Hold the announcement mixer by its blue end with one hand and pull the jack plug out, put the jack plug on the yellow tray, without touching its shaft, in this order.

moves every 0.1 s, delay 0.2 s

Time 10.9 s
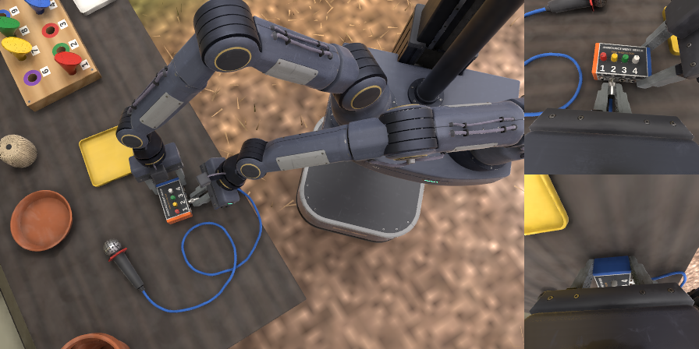C576 R440758314512594468594500535060e486647350 L456757305435572476466500594011e565680322

hold
L505499502500498500500
L508498503501498499500
L512498505501498499500
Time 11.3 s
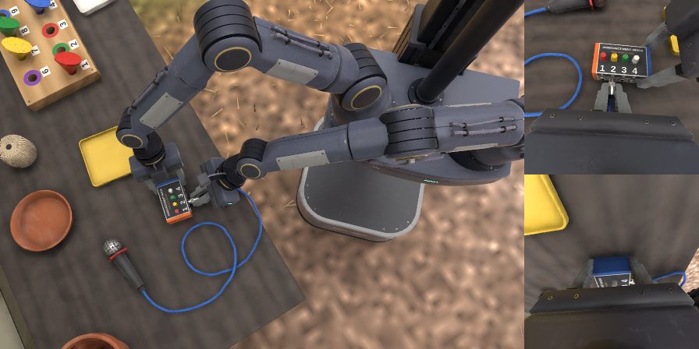C576 R441758314513594468594499535060e486647350 L457757305435572475465500594011e565680322

L515499506500498499500
L518499507500499499500
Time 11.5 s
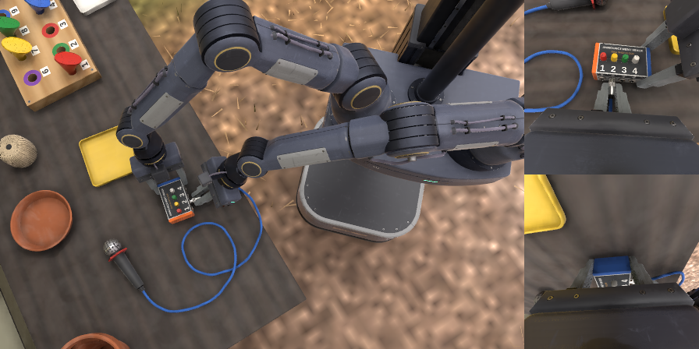C576 R442758314514594468593498537060e485647350 L458757306436573475463500593011e566678323

L520499507500500499500
L520499507500501500500
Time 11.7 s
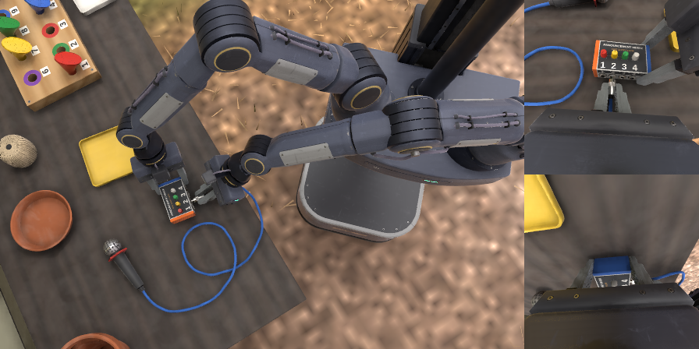C576 R441759314514594468593498537060e485647350 L461757307436573475463500593011e567675324

L515499505499502501500
L508499503
